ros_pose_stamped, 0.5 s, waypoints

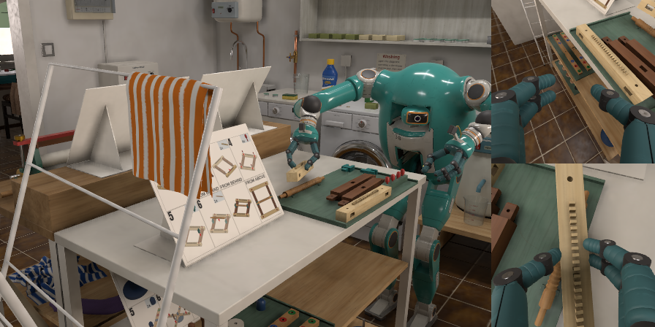R 721 -128 86, 55 23 -80, 39 -92 1, 27, tips 0 -22 144, 12 20 145, -12 24 146. L 633 294 132, 71 -38 -59, -48 -88 -1, 43, tips 0 31 145, 12 -30 146, -12 -30 146. Base. Camera 2057 804 577, -72 -64 -29, -66 75 0
right_pose: {position: {x: 0.7206, y: -0.1277, z: 0.0863}, orientation: {x: -0.930, y: -0.190, z: -0.310, w: 0.059}}
right_gripper: {position: 0.0270}
right_thumb: {thumb_x: 0.0000, thumb_y: -0.0219, thumb_z: 0.1440}
right_index: {index_x: 0.0115, index_y: 0.0202, index_z: 0.1455}
right_middle: {middle_x: -0.0115, middle_y: 0.0242, middle_z: 0.1464}
left_pose: {position: {x: 0.6331, y: 0.2940, z: 0.1325}, orientation: {x: 0.865, y: -0.221, z: 0.438, w: 0.107}}
left_gripper: {position: 0.0435}
left_thumb: {thumb_x: 0.0000, thumb_y: 0.0309, thumb_z: 0.1453}
left_index: {index_x: 0.0115, index_y: -0.0297, index_z: 0.1463}
left_middle: {middle_x: -0.0115, middle_y: -0.0297, middle_z: 0.1463}
base: {forward: 0.0000, left: 0.0000, turn_left: 0.000}

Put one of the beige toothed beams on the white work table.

right_pose: {position: {x: 0.6847, y: -0.2530, z: 0.0763}, orientation: {x: -0.835, y: -0.449, z: -0.281, w: 0.146}}
right_gripper: {position: 0.0120}
right_thumb: {thumb_x: 0.0000, thumb_y: 0.0072, thumb_z: 0.1299}
right_index: {index_x: 0.0115, index_y: -0.0008, index_z: 0.1375}
right_middle: {middle_x: -0.0115, middle_y: -0.0028, middle_z: 0.1354}
left_pose: {position: {x: 0.6322, y: 0.2949, z: 0.1337}, orientation: {x: 0.865, y: -0.214, z: 0.441, w: 0.105}}
left_thumb: {thumb_x: 0.0000, thumb_y: 0.0312, thumb_z: 0.1453}
left_index: {index_x: 0.0115, index_y: -0.0297, index_z: 0.1462}
left_middle: {middle_x: -0.0115, middle_y: -0.0297, middle_z: 0.1462}
base: {forward: 0.0001, left: -0.0001, turn_left: 0.001}
